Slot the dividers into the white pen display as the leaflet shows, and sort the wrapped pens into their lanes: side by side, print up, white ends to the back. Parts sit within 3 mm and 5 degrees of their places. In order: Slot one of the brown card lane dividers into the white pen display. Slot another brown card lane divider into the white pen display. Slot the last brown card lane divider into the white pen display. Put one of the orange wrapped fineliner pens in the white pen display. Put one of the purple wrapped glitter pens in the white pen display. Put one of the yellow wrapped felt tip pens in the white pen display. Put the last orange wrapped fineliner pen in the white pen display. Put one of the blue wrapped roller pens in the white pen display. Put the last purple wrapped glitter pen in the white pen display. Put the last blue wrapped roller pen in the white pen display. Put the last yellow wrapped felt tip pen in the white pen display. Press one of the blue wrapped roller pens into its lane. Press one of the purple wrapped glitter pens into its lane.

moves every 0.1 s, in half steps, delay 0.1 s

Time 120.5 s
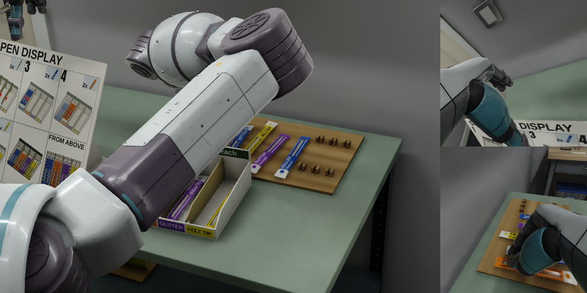C531 R495700615521587545589501455000t521549653i525566655m509554585e512619511 L394635602500600500491500400119t522514652i530370654m506370654e289622546

R498510497500502500500
R498510497t500503499
R498510497
R498510497
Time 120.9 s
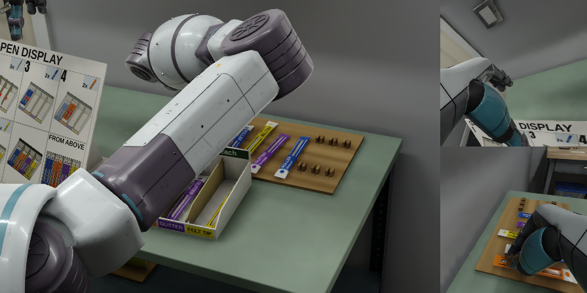C531 R495702615522587545589501454000t521549653i525566655m509554585e512620511 L394635602500600500491500400119t522514652i530370654m506370654e289622546

R499510498
R499508498499500498500
R500508500
R500508500
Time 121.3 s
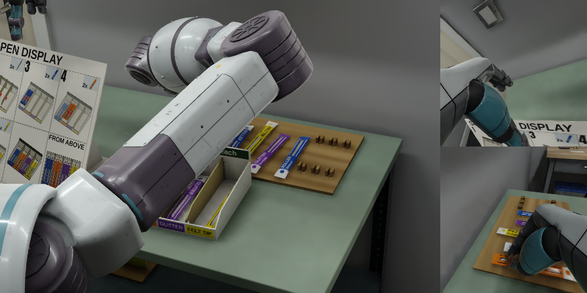C531 R495703614522587545589501454000t521549653i525566655m509554585e512621511 L394635602500600500491500400119t522514652i530370654m506370654e289622546

R500508500
R500508500e506516501
R500508500i500498500e510526500
R500500500t501506499i501495499e499494498
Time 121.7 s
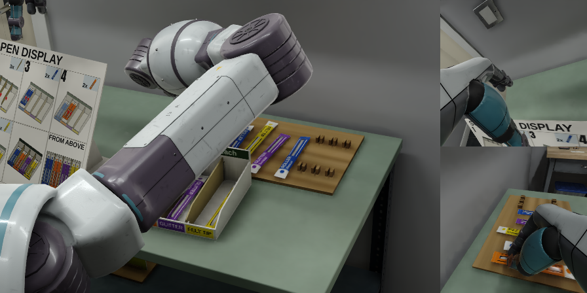C531 R494704614523587545589501454000t521549653i525566655m509554585e512623512 L394635602500600500491500400119t522514652i530370654m506370654e289622546

hold
Ri501494498m500500501
Rt500507498i500494498
Rt500506498m500501500
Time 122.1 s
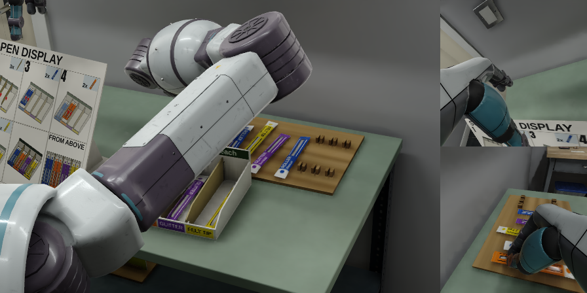C531 R494704614522587545589501454000t521550653i525566655m509554586e512621512 L394635602500600500491500400119t522514652i530370654m506370654e289622546

hold
Rt501507498
R500502500e503508501
R503502505e507518500
R510502518e505528507
R514502531e498524511
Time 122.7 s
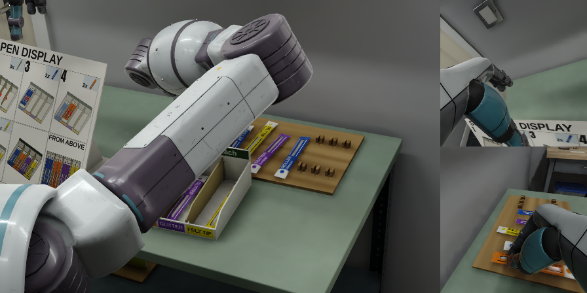C531 R495704615522587544589501454000t521550653i525566655m509555585e512624512 L394635602500600500491500400119t522514652i530370654m506370654e289622546

R518502541
R519502542
R519502542
R517502539e490524517
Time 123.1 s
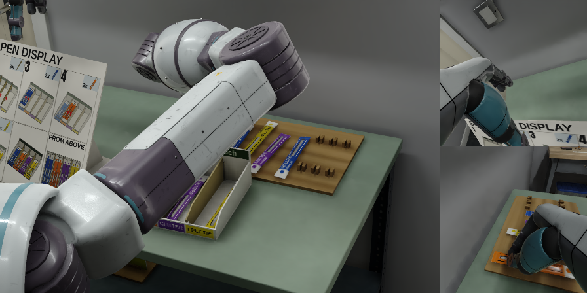C531 R498704623522587544589501454000t521550653i525566655m509555585e509626516 L394635602500600500491500400119t522514652i530370654m506370654e289622546

R514502534e496532512
R511502524e498524508
R507502514e497512507
hold
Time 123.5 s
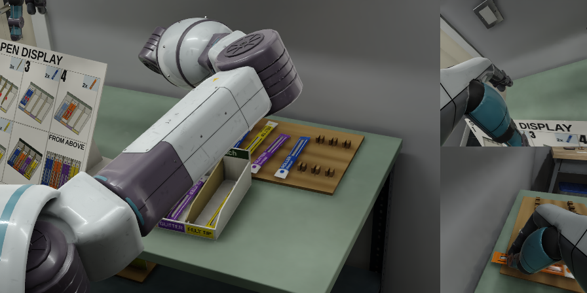C531 R501704629522587544589501454000t521550653i525566655m509555585e509631518 L394635602500600500491500400119t522514652i530370654m506370654e289623546

hold
hold
R500500500
R500496500t501506498m500499501
R501496502t500501499i500499499m500499502
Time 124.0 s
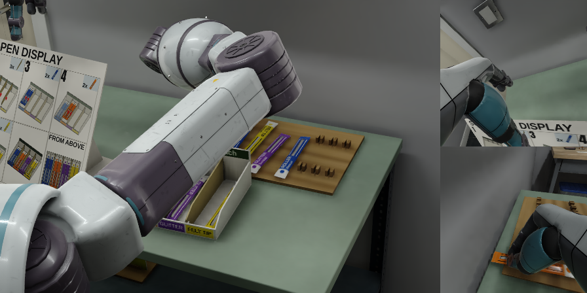C531 R501704629522587544589501454000t521550653i525566655m509555586e509631517 L394635602500600500491500400119t522514652i530370654m506370654e289622546

R502496503t500490500i498512501m500499505
R503498508t500483501i498517501m500500506
R504500509t500484501i498515500
R505502514
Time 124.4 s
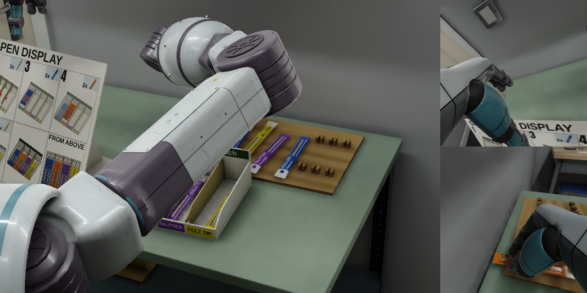C531 R501704630522587544589501454006t521539654i523578656m509554591e508631518 L394635602500600500491500400119t522514652i530370654m506370654e289622546

R507502517502498499500
R508500519
R508500519
R506500515
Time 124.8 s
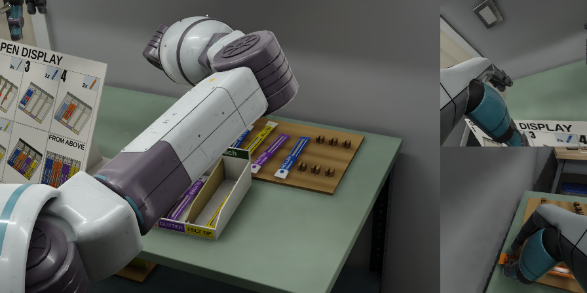C531 R503704633522586545589501455015t521533654i523583655m509554592e506632520 L394635602500600500491500400119t522514652i530370654m506370654e289622546

R505502511
hold
hold
hold
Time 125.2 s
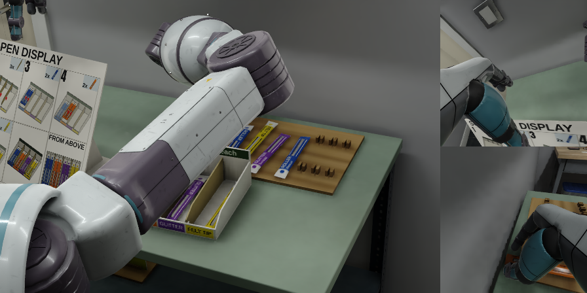C531 R504704635522586545589501455015t521533654i523583655m509554592e506632520 L394635602500600500491500400119t522514652i530370654m506370654e289622546

hold
hold
R498500501
hold
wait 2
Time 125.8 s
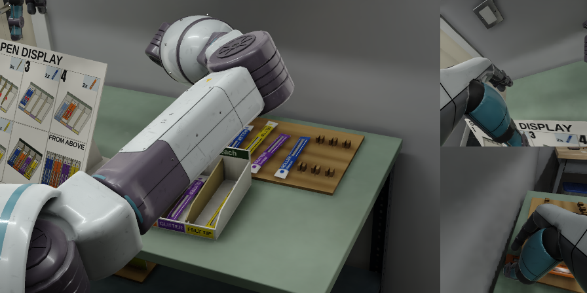C531 R504704635522586545589501455015t521533654i523583655m509554592e506632520 L394635602500600500491500400119t522514652i530370654m506370654e289622546

R499506498501498502500
R501514497
R502518499e506514501
R501516502e504520499
R500510500e504518502
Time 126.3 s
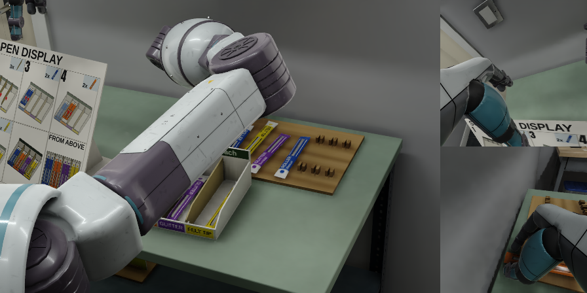C531 R504707635521586546590501456015t521533654i523583655m509554592e507635520 L394635602500600500491500400119t522514652i530370654m506370654e289623546

hold
hold
Rt500505500i500497500
Rt501508500i501494500
